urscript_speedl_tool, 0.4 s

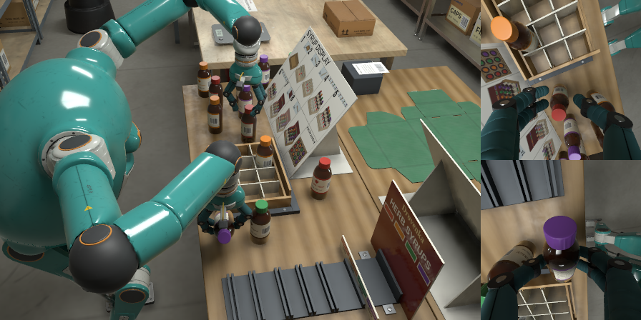R -26 771 629, 0 99 13, -100 1 -6, 40, tips 0 -28 145, 12 29 146, -12 29 146. L 23 702 999, 0 100 -1, -96 0 28, 36, tips 0 27 145, 12 -26 147, -12 -26 147. Base. Camera 856, 1 67 74, 100 -1 0

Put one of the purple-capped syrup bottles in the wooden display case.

speedl(in_tool([-0.013, -0.001, -0.031, 0.00, 0.74, 0.00]), a=5) # right
rq_move(204) # right
set_thumb([0.000, 0.000, 0.000]) # right
set_index([0.000, 0.000, 0.000]) # right
set_middle([0.000, 0.000, 0.000]) # right
speedl(in_tool([0.000, 0.000, 0.000, 0.00, 0.00, 0.00]), a=5) # left
rq_move(180) # left
set_thumb([0.000, 0.000, 0.000]) # left
set_index([0.000, 0.000, 0.000]) # left
set_middle([0.000, 0.000, 0.000]) # left
set_base([0.000, 0.000, 0.000])
